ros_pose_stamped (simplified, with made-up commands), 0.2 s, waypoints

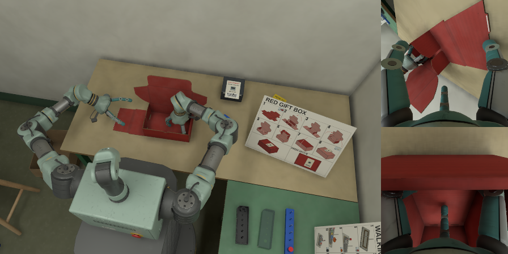R 531 -67 779, -1 5 -100, -89 45 4, 84, tips 0 -50 147, 44 25 147, -43 25 146. L 508 228 839, 5 -77 -63, -3 63 -77, 142, tips 0 85 145, 71 -41 146, -71 -41 147. Base. Camera -200 -277 2163, 47 10 -88, 21 -98 0
right_pose: {position: {x: 0.5315, y: -0.0666, z: 0.7787}, orientation: {x: -0.522, y: 0.853, z: 0.025, w: 0.007}}
right_gripper: {position: 0.0841}
right_thumb: {thumb_x: 0.0000, thumb_y: -0.0503, thumb_z: 0.1466}
right_index: {index_x: 0.0435, index_y: 0.0248, index_z: 0.1469}
right_middle: {middle_x: -0.0431, middle_y: 0.0250, middle_z: 0.1465}
left_pose: {position: {x: 0.5077, y: 0.2284, z: 0.8388}, orientation: {x: -0.026, y: 0.903, z: -0.428, w: 0.014}}
left_gripper: {position: 0.1421}
left_thumb: {thumb_x: 0.0000, thumb_y: 0.0851, thumb_z: 0.1454}
left_index: {index_x: 0.0705, index_y: -0.0407, index_z: 0.1465}
left_middle: {middle_x: -0.0707, middle_y: -0.0410, middle_z: 0.1469}
base: {forward: 0.0000, left: 0.0000, turn_left: 0.000}

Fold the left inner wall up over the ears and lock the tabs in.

right_pose: {position: {x: 0.5309, y: -0.0669, z: 0.7662}, orientation: {x: -0.527, y: 0.849, z: 0.029, w: 0.017}}
right_gripper: {position: 0.0826}
right_thumb: {thumb_x: 0.0000, thumb_y: -0.0528, thumb_z: 0.1466}
right_index: {index_x: 0.0372, index_y: 0.0238, index_z: 0.1485}
right_middle: {middle_x: -0.0434, middle_y: 0.0252, middle_z: 0.1465}
left_pose: {position: {x: 0.5089, y: 0.2140, z: 0.8564}, orientation: {x: -0.027, y: 0.908, z: -0.418, w: 0.012}}
left_gripper: {position: 0.1361}
left_thumb: {thumb_x: 0.0000, thumb_y: 0.0791, thumb_z: 0.1475}
left_index: {index_x: 0.0705, index_y: -0.0408, index_z: 0.1464}
left_middle: {middle_x: -0.0707, middle_y: -0.0408, middle_z: 0.1460}
